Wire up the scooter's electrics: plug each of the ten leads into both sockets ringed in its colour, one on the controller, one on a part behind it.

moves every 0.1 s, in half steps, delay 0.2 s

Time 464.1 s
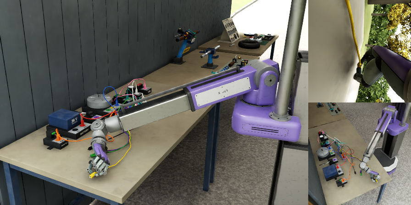C521 R436694542451559435576493436000t518534604i519560604m507532574r492528568l483530558e462656595

Rl501500503
Rt499503497i500496497m500501502r500501500
R502492501t500507496i501493496r500500499
R502486501t500509494i502490494m500500499r500500497l501500500
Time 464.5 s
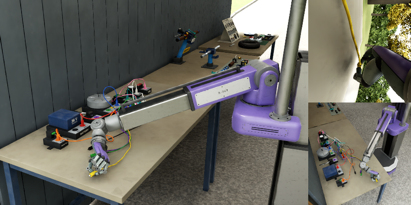C521 R436693542451559435577493436000t518534604i519561605m507532574r492529567l483531559e462655595

R502478501m500500497r500500496l500500499
R503472502t500510494m500499496r500500496l500500498
R504472505501500498500r500500496
R504476508504502495500m500500498
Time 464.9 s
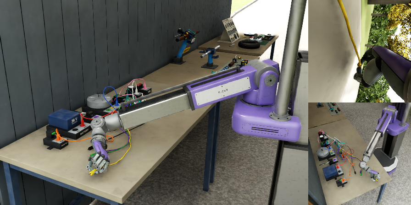C521 R436691542451559435577493436000t517535604i520560604m507533573r492529567l483531559e462653595

R503480512503504492500
R505482519506506489500
R506480525507506485500
R507478530509508482500
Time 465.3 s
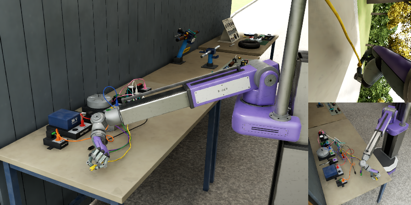C521 R436687544452561437575492435000t517535604i520560604m507533570r492529564l483531557e462648596

R508476536511512479500
R510474540511514476500
R510472546511518473500
R511470551513522470500
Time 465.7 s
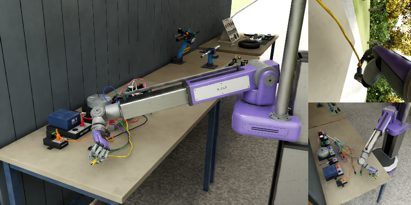C521 R437683550457571445570487429000t517535604i520560604m507533570r492529564l483531557e462642599

R513468558514526468500
R514468564516532467500t502511493i501490495l501500500
R515466569517540465500t502513492i501488494
R516466575520548465500t502515490i502486492
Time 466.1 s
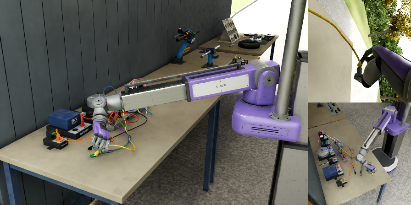C521 R439678561466584458555481418000t517535604i520560604m507533570r492529564l483531557e463634606

R517466579522556464500t502517488i503485491
R518466585525562464500t502519486i503484490
R519466587524566465500t503521484i504482488
R517466589522568464500
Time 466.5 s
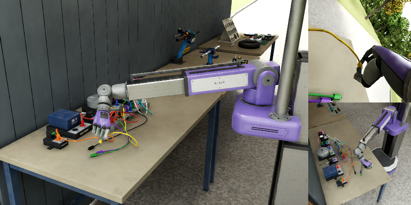C521 R442672577478596480520485403000t517535604i519559603m507533570r492529564l483531556e469624614

R519468587518568466500
R519470587516570467500
R520472589513572470500
R519474590511574473500
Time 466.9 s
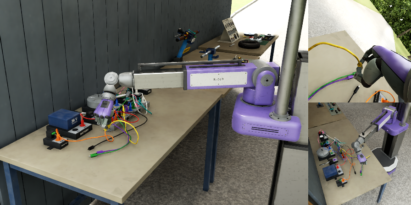C521 R446666596500600502470502405000t518536605i519559603m507533570r492529564l483531556e476614623

R519476590508576476500
R519476587509576479500
R519478587507578480500t501521483i504483489
R519482590506580482500
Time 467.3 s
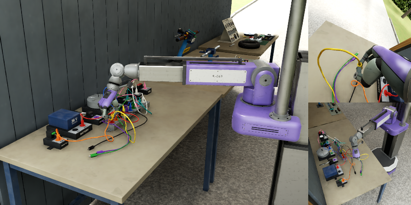C521 R450661615522598503428518433000t518536605i519559603m507533570r492529564l483531556e482607632

R519484590507580485500
R517486589507580488500
R517488589506582492500
R517492589506582495500
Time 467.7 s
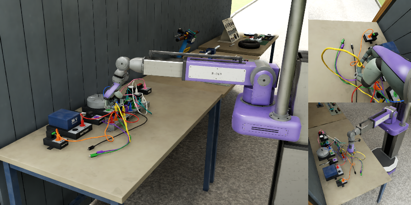C521 R453657633533594491407531483000t518536605i519559604m507533570r492529564l483531556e487602642

R517494586507580498500
R514496587506580499500
R511498587506578502500
R511500587508578506500t501521482
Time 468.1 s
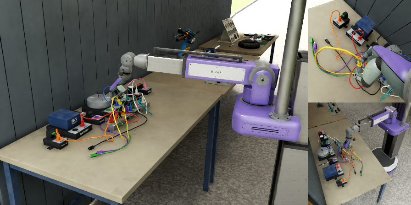C521 R456655651527593476415535539000t518536605i519559604m507533570r492529564l483531556e492600649

R508502585508578509500
R507504586510578510500
R503506585511576511500
R501508584515576514500
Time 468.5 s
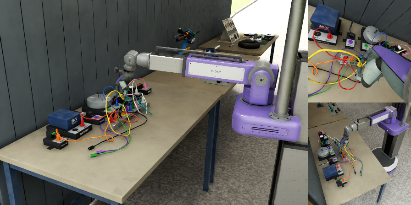C521 R457655668508595470449530580000t518536605i519559604m507533570r492529564l483531556e495600656

R495510585517576518500
R491510581517572518500
R487510579517566518500
R484512573517562521500
